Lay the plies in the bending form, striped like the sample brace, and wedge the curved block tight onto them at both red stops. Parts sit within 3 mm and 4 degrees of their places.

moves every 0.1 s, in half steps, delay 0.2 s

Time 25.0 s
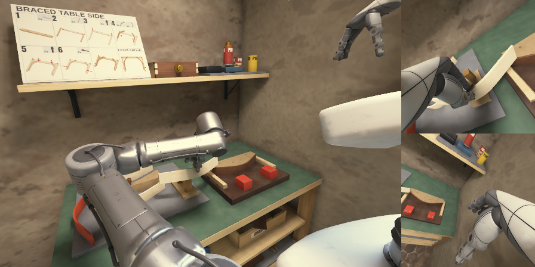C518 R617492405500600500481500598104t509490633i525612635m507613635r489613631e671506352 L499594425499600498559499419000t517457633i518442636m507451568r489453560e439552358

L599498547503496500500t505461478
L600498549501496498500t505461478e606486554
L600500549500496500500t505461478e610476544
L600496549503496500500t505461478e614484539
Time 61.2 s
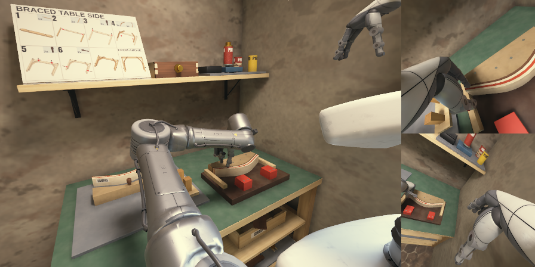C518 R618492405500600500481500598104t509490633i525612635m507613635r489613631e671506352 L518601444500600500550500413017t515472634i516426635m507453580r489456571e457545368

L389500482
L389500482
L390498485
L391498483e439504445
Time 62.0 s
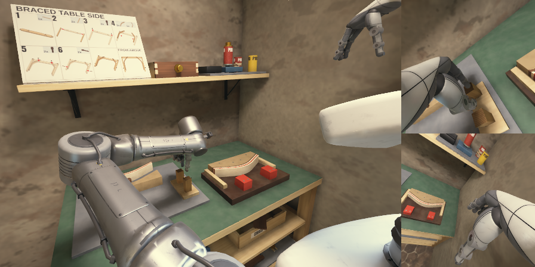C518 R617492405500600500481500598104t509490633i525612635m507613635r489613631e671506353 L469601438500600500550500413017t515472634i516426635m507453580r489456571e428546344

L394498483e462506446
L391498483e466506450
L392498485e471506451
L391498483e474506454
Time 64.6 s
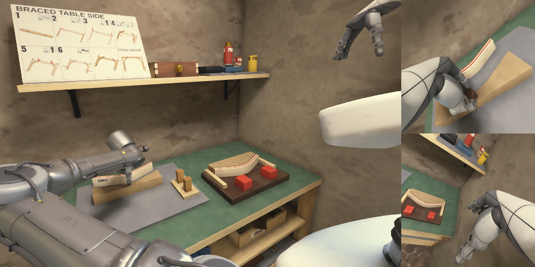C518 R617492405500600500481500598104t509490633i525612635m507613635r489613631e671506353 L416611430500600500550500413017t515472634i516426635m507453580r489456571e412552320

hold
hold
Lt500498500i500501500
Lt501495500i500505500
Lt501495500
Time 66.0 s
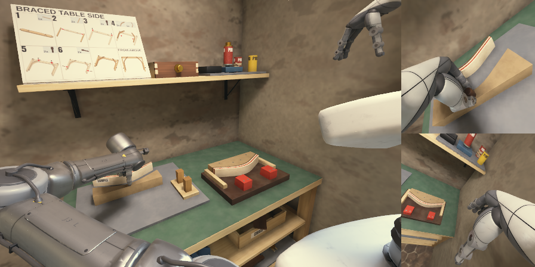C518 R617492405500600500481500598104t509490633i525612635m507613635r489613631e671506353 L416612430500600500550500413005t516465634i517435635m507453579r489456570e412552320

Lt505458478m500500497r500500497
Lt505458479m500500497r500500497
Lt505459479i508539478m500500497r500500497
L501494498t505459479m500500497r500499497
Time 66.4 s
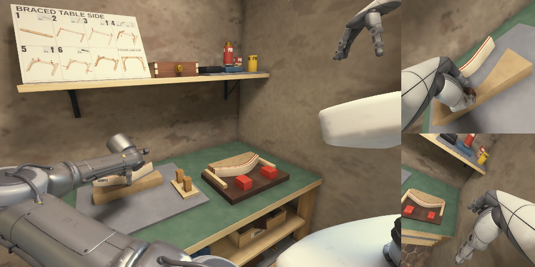C518 R617492405500600500481500598104t509490633i525612635m507613635r489613631e671506353 L416612430500600500550500413004t516464634i517435635m507453574r489456566e412552320

L501476498t505459478m500500497r500499497
L503450500t505459478m500500497r500499497
L508420499t505459479m500500497r500499498
L523398501t505460479i508540477m500499498e513462509
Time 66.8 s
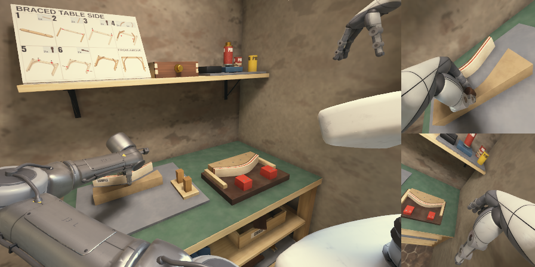C518 R617492405500600500481500598104t509490633i525612635m507613635r489613631e671506353 L416610430500600500550500413004t516464634i517435635m507453571r489455562e412551319

L549402505t505460479m500499498r500498499e518460518
L576422510t505460479m500499499e522468529
L596454514t505460479e523484541
L606478517501500498500t505460479e525492548
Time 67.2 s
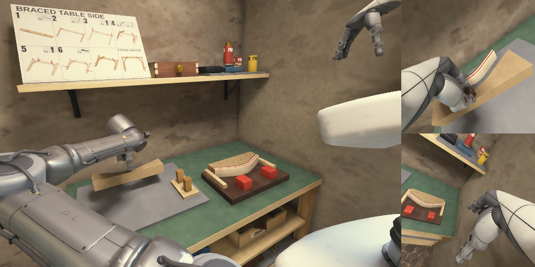C518 R617491405500600500481500598104t509490633i525612635m507613635r489613631e671506352 L425590432500600500550500413004t516463633i517435635m507452568r489453560e415543322

L610492515t505460479e528492550
L610494515t505460479e533492554
L610494515t505460480e536492557
L610494515t505460480e540494561
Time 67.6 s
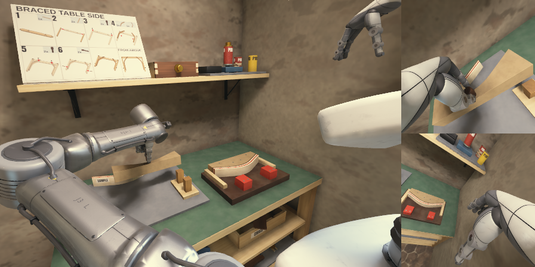C518 R617492406500600500481501598104t509490633i525612635m507613635r489613631e671506353 L444588435501600500550500413004t516463633i517435635m507452568r489453560e421541331

L609496514t505460479e545496562
L609498514501500498500t505460479e549494560
L609496514t505460479e553494561
L609494514t505460479e559494561
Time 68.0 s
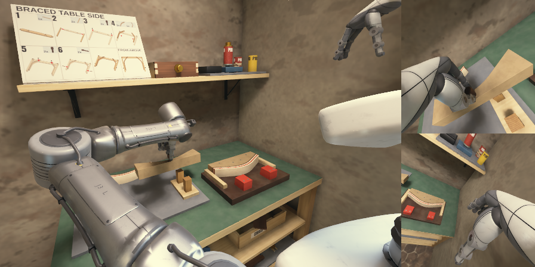C518 R617492405500600500481500598104t509490633i525612635m507613635r489613631e671506352 L468588439501600500550500413004t516463633i517435635m507452568r489453560e429540343

L610496515t505460479e563498562
L609496514501500498500t505460479e567498560
L609494514t505460479e573494557
L606496514t505460479e577496555
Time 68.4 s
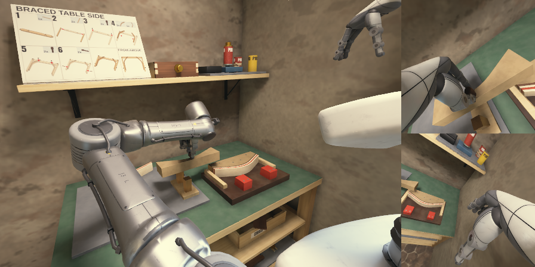C518 R617492405500600500481500598104t509490633i525612635m507613635r489613631e671505352 L491588443501600501550500413004t516463633i517435635m507452568r489453560e442538355

L609494514t505460479e582496552
L608496515t505460479e585500549
L606496514t505460479e589500544
L606496514501500498500t505460479e590502540
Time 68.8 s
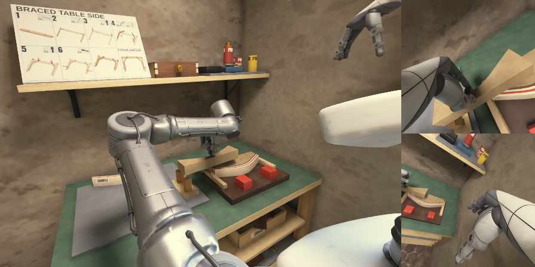C518 R618492405500600500481500598104t509490633i525612635m507613635r489613631e671506352 L517588447502600501550500414004t516463633i517435635m507452568r489453560e459537366

L607494513t504460479e594504535
L605494513504500498500t504460479e595506531
L596502511t504460479e589512526
L582508509t504460479e580514521
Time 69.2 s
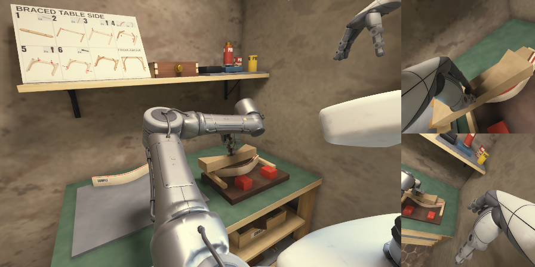C518 R618492405500600500481500598104t509490633i525612635m507613635r489613631e671506352 L540588451503600501550500414004t516463633i517435635m507452568r489453560e478537373

L550516506t504460479i508540476e552514513
L520522501t504460479
L501516498t504460479
Lt504460480
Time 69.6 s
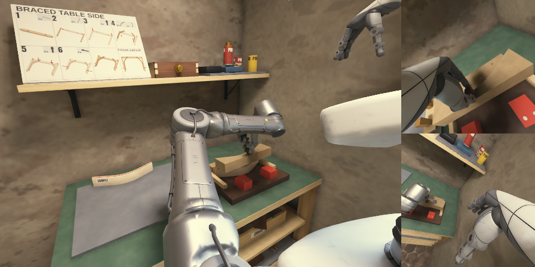C518 R618492405500600500481500598104t509490633i525612635m507613635r489613631e671505353 L552591453503600502550500414004t516463633i517435635m507452568r489453560e489540376

L498494496t504460480
Lt504460479
Lt504460479
Lt504460479
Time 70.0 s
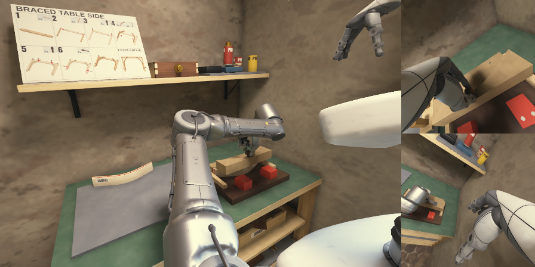C518 R618492405500600500481500598104t509490633i525612635m507613635r489613631e671505352 L552593453503600502550500414004t516463634i517435635m507452568r489453560e489541377

L495496496t504460480
Lt504460480
L495494496t504460479
Lt504460479
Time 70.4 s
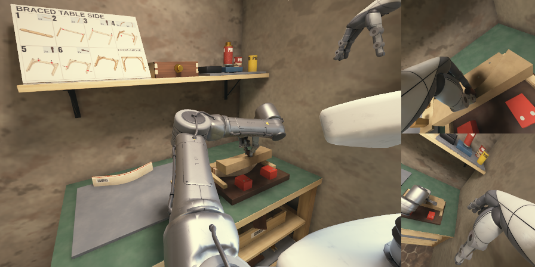C518 R618492405500600500481500598104t509490633i525612635m507613635r489613631e671505353 L552593452503600502550500414004t516463634i517435635m507452568r489453560e489541377

Lt504460480
Lt504460480
L498506496501500498500t504460480
L497526492502500494500t504460480
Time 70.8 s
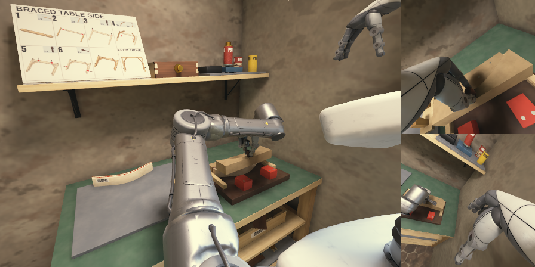C518 R618492405500600500481500598104t509490633i525612635m507613635r489613631e671505353 L552593452503600502550500414004t516463634i517435635m507452568r489453560e489540376

L493538489505500491500t504460480
L491540489505502491500t504460480
L491530492t504460480
L495522493500500500500t504460480
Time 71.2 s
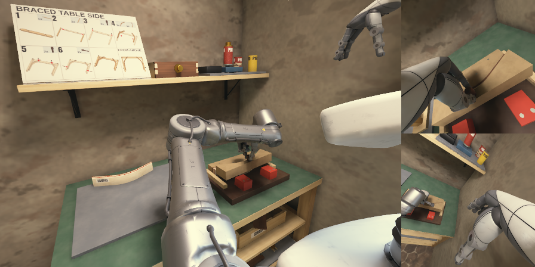C518 R617492405500600500481500598104t509490633i525612635m507613635r489613631e671505353 L551601451508600505550500413004t516463634i517435635m507452568r489453560e484545377

L498514496499500504500t504460480
L500514497496500507500t504460480
L501514498495500509500t504460480
L500512500495498509500t504460480i508540476
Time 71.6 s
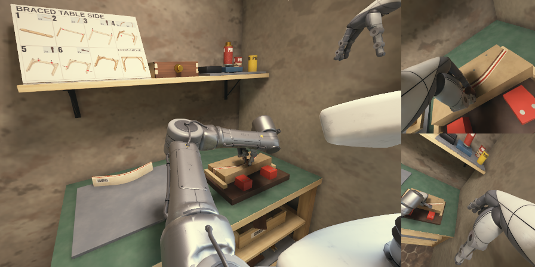C518 R618492405500600500481500598104t509490633i525612635m507613635r489613631e671506352 L551605451505600503549500413004t516464634i517435635m507452568r489453560e485548378

L499510504t504460480
L494504508499500504500t504460480
L491498508t504460480
Lt504459480
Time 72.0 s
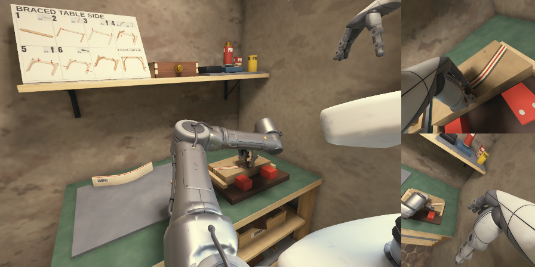C518 R618492405500600500481500598104t509490633i525612635m507613635r489613631e671505353 L552607452501600501550500413004t516464634i517435635m507452568r489453560e488549379

Lt504460480
Lt504460480
Lt504459479
L497500497t502478492i504522491
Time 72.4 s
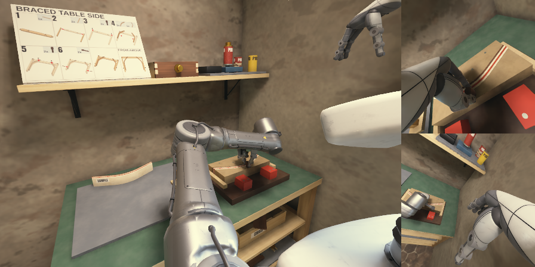C518 R618492405500600500481500598104t509490633i525612635m507613635r489613631e671505353 L551607453501600501550501413004t516464634i517435635m507452568r489453560e489549379

Lt500501500i500501500
Li499499500
hold
Lt500500499i499500500
Li500499500
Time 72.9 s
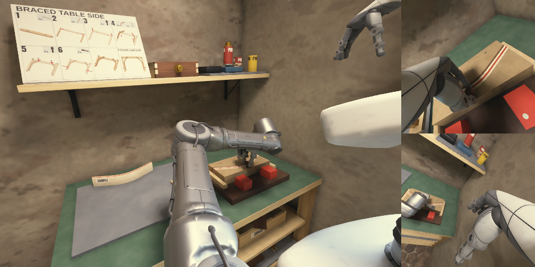C518 R618492405500600500481500598104t509490633i525612635m507613635r489613631e671505353 L551607453501600501550501413008t516466634i517434635m507452568r489453560e489549379

Lt499504500i500495500m500500501
Lt499509500i500490499m500500502r500502505
Lt498511500i499489500m500501508
Lt499507500m500500506r500501506
Li500498500m500500507r500501506
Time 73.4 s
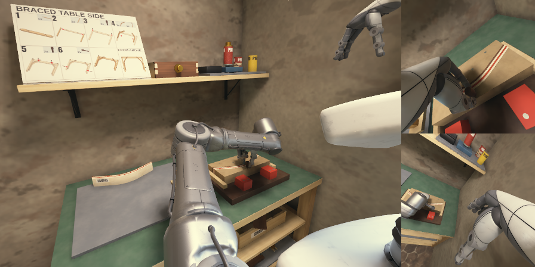C518 R618492405500600500481500598104t509490633i525612635m507613635r489613631e671505353 L551608453501600501550501413020t515474634i517424635m507452571r489455564e489549379

Lm500501506r500501505
L498484496r500501504e506492500
L498462496r500501502e507476495
L488456492
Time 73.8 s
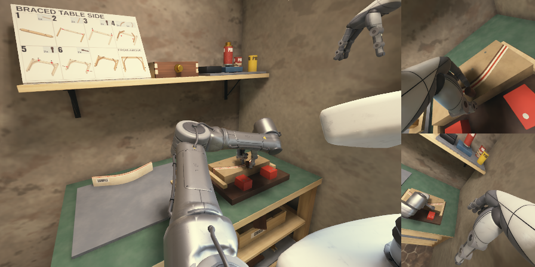C518 R618492405500600500481500598104t509490633i525612635m507613635r489613631e671505353 L551607453501600501550500413024t514477634i517422635m507453578r489456570e489548379

L471470488
L442488479
L417496468498500499500
L399498461e407490473
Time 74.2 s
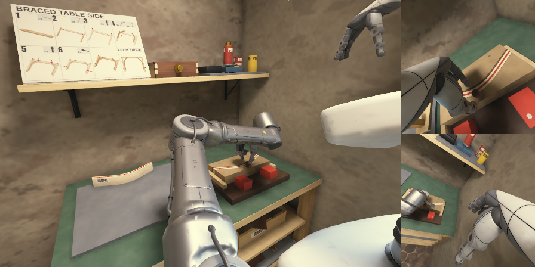C518 R618492405500600500481500598104t509490633i525612635m507613635r489613631e671505353 L547601452501600501550501413023t514477634i517422635m507453580r489457571e483544376

L395498460
L395498460499500502500
L395498460
L392498460e411498450
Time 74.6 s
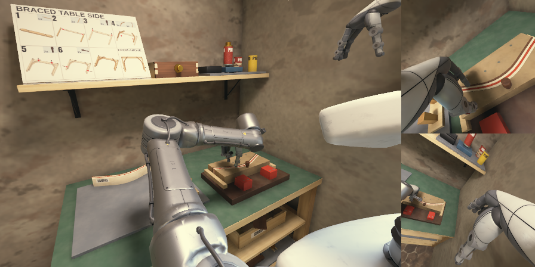C518 R617492405500600500481500598104t509490633i525612635m507613635r489613631e671506352 L526601444501600501550501413023t514477634i517422635m507453580r489457571e462542369

L393498462e413498445
L395500460e419500441
L395500460e423500437
L399498461
